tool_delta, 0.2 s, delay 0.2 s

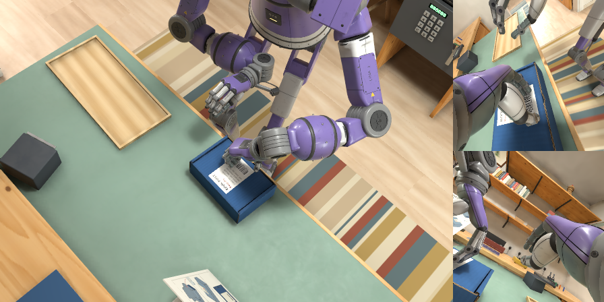R 65 1270 853, -60 47 -64, -32 -88 -35, 15, tips 15 32 124, 21 62 126, 4 62 125, -12 63 122. L 157 1348 732, 13 99 -9, 82 -16 -55, 50, tips 15 -13 125, 21 -78 125, 4 -78 125, -13 -81 121. Base. Camera 2167, 6 87 50, 100 -7 0

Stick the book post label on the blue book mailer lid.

R500500501500500500537t500482500i500518499m500518500r500518500 L498527469498500500504t500500500i499497500m500497501r500500500 B500500500
